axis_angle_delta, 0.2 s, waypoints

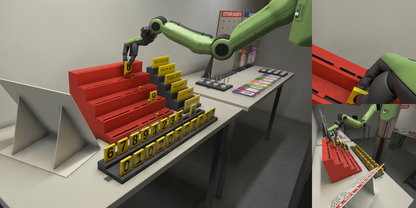R 730 -257 264, 18 14 -97, 88 -47 9, 3, tips 15 37 124, 24 54 126, 7 55 126, -10 42 56. Base. Camera 383 867 526, 16 -92 -36, -98 -20 7

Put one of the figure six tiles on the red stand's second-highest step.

position: 0.0 -0.1 -0.2; rotation: 0.57 0.12 -0.81 2.5; gripper: 0.0; thumb: 0.2 1.5 -0.6; index: -0.2 -0.9 -0.3; middle: -0.1 -0.6 -0.3; ring: 0.0 0.0 0.0
base: 0.0 0.0 0.0
